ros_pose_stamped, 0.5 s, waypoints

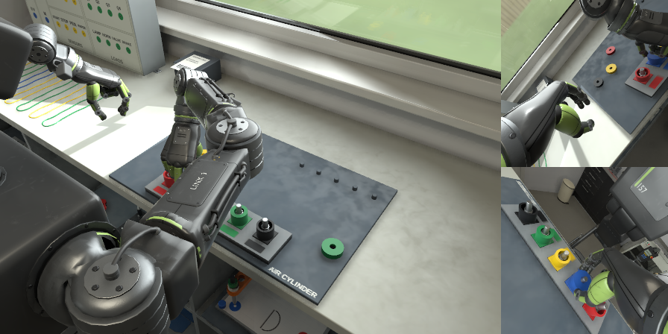R 408 65 62, -1 -1 -100, -92 -40 1, 38, tips 15 20 124, 24 72 125, 6 73 125, -10 40 62, -21 39 56. L 408 321 158, -1 0 -100, -94 34 1, 31, tips 15 -24 124, 24 -70 125, 6 -70 125, -10 -40 66, -21 -39 60. Base. Camera -62 -485 709, 59 48 -65, 61 -79 -2
right_pose: {position: {x: 0.4079, y: 0.0645, z: 0.0623}, orientation: {x: 0.837, y: -0.547, z: 0.000, w: 0.006}}
right_gripper: {position: 0.0381}
right_thumb: {thumb_x: 0.0148, thumb_y: 0.0197, thumb_z: 0.1241}
right_index: {index_x: 0.0240, index_y: 0.0723, index_z: 0.1253}
right_middle: {middle_x: 0.0056, middle_y: 0.0733, middle_z: 0.1249}
right_ring: {ring_x: -0.0100, ring_y: 0.0399, ring_z: 0.0622}
right_little: {little_x: -0.0208, little_y: 0.0390, little_z: 0.0561}
left_pose: {position: {x: 0.4082, y: 0.3205, z: 0.1581}, orientation: {x: 0.574, y: -0.819, z: -0.003, w: 0.007}}
left_gripper: {position: 0.0306}
left_thumb: {thumb_x: 0.0147, thumb_y: -0.0242, thumb_z: 0.1244}
left_index: {index_x: 0.0241, index_y: -0.0698, index_z: 0.1255}
left_middle: {middle_x: 0.0064, middle_y: -0.0698, middle_z: 0.1248}
left_ring: {ring_x: -0.0097, ring_y: -0.0403, ring_z: 0.0659}
left_little: {little_x: -0.0213, little_y: -0.0386, little_z: 0.0598}
base: {forward: 0.0000, left: 0.0000, turn_left: 0.000}

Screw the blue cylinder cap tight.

right_pose: {position: {x: 0.4063, y: 0.0633, z: 0.0583}, orientation: {x: 0.577, y: -0.817, z: 0.002, w: 0.005}}
right_gripper: {position: 0.0231}
right_thumb: {thumb_x: 0.0162, thumb_y: 0.0357, thumb_z: 0.1204}
right_index: {index_x: 0.0228, index_y: 0.0626, index_z: 0.1235}
right_middle: {middle_x: 0.0058, middle_y: 0.0647, middle_z: 0.1231}
right_ring: {ring_x: -0.0098, ring_y: 0.0411, ring_z: 0.0566}
right_little: {little_x: -0.0211, little_y: 0.0403, little_z: 0.0520}
left_pose: {position: {x: 0.4081, y: 0.3204, z: 0.1584}, orientation: {x: 0.574, y: -0.819, z: -0.004, w: 0.006}}
left_thumb: {thumb_x: 0.0147, thumb_y: -0.0238, thumb_z: 0.1243}
left_middle: {middle_x: 0.0063, middle_y: -0.0697, middle_z: 0.1247}
left_ring: {ring_x: -0.0097, ring_y: -0.0403, ring_z: 0.0650}
left_little: {little_x: -0.0215, little_y: -0.0396, little_z: 0.0584}
base: {forward: 0.0000, left: 0.0002, turn_left: -0.001}
